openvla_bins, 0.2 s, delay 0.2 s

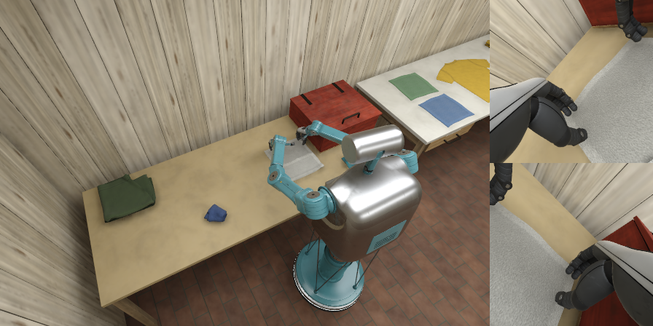R 367 -144 1943, 6 64 76, -43 -67 60, 36, tips 15 21 124, 21 72 125, 4 72 125. L 187 -74 1894, 5 65 76, 30 72 -63, 36, tips 15 -21 125, 21 -72 125, 4 -73 126. Base. Camera 2299, -4 -62 -78

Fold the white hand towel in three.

128 128 128 129 128 128 96 128 128 128 128 128 128 128 128 128 128 128 128 128 128 128 96 128 128 128 128 128 128 128 128 128 128 128 128
